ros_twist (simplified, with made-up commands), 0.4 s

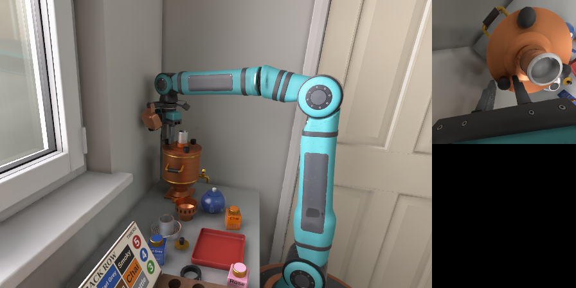R 666 93 243, 0 0 -100, -100 6 0, 34. Camera -66 806 558, 54 -79 -30, -81 -58 8

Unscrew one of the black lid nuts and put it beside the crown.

twist: {linear: {x: 0.000, y: 0.000, z: 0.000}, angular: {x: 0.00, y: 0.01, z: 0.24}}
gripper: {position: 0.000}
